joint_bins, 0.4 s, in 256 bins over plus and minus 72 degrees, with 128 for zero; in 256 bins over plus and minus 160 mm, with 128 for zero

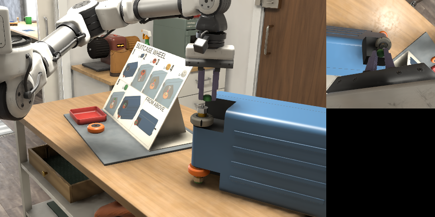R joints -37 107 76 104 70 99 66, 679 -146 245, 0 0 -100, -68 73 0, 20. Torso joints 687. Camera 17 -795 519, 59 74 -32, 78 -62 2

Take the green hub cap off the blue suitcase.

150 127 134 102 135 131 157 1 128
